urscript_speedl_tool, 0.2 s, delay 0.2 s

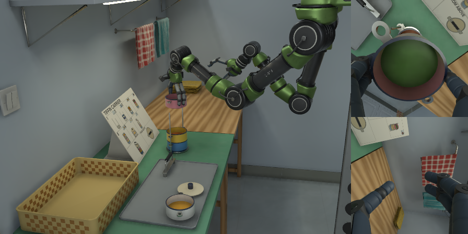R 177 426 1897, -88 23 41, -21 -97 10, 49, tips 0 -34 145, 12 33 146, -12 33 146. L -17 522 1735, 0 100 0, -43 0 90, 96, tips 0 56 146, 12 -57 147, -12 -57 147. Base. Camera 787, -1 33 94, 100 4 0

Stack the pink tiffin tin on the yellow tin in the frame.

speedl(in_tool([0.000, 0.000, 0.000, 0.00, 0.00, 0.00]), a=5) # right
rq_move(154) # right
set_thumb([0.000, 0.000, 0.000]) # right
set_index([0.000, 0.000, 0.000]) # right
set_middle([0.000, 0.000, 0.000]) # right
speedl(in_tool([0.001, 0.002, 0.093, 0.00, 0.00, 0.00]), a=5) # left
rq_move(90) # left
set_thumb([0.000, 0.000, 0.000]) # left
set_index([0.000, 0.000, 0.000]) # left
set_middle([0.000, 0.000, 0.000]) # left
set_base([0.000, 0.000, 0.00])
